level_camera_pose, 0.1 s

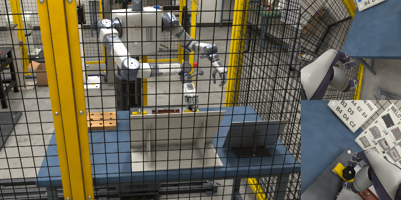R 237 818 1688, 0 100 0, 30 0 -96, 48, tips 15 15 124, 24 78 126, 6 78 125, -10 40 66, -21 39 59. L 438 789 1985, -5 100 -4, -65 0 76, 35, tips 15 -22 124, 24 -72 125, 6 -72 125, -10 -40 66, -22 -39 59. Base. Camera 910, 0 42 91, 100 0 0
R559705672500600500530500404048t500500500i500500500m500500500r500500500l500500500 L609697746495600496435500576035t500500500i500500500m500500500r500500500l500500500 B500500500

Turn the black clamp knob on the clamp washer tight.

R559705672500600500547500412048l501500500
